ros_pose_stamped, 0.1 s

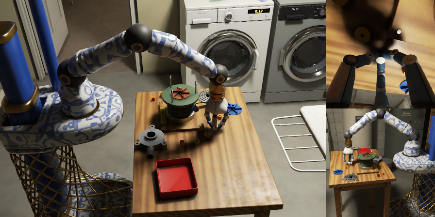R 613 -72 822, 1 0 -100, 27 96 0, 12, tips 0 -13 146, 12 6 146, -13 8 147. Base. Camera 410 -1197 1784, -1 80 -61, 100 -3 -4
pose: {position: {x: 0.6129, y: -0.0724, z: 0.8216}, orientation: {x: 0.136, y: 0.991, z: 0.002, w: 0.003}}
gripper: {position: 0.0123}
thumb: {thumb_x: 0.0000, thumb_y: -0.0133, thumb_z: 0.1465}
index: {index_x: 0.0122, index_y: 0.0062, index_z: 0.1457}
middle: {middle_x: -0.0129, middle_y: 0.0084, middle_z: 0.1470}
base: {forward: 0.0000, left: 0.0000, turn_left: 0.000}

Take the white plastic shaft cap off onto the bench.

pose: {position: {x: 0.6130, y: -0.0724, z: 0.8173}, orientation: {x: 0.141, y: 0.990, z: 0.002, w: 0.003}}
gripper: {position: 0.0000}
thumb: {thumb_x: 0.0000, thumb_y: -0.0053, thumb_z: 0.1435}
index: {index_x: 0.0032, index_y: 0.0022, index_z: 0.1417}
middle: {middle_x: -0.0009, middle_y: 0.0004, middle_z: 0.1410}
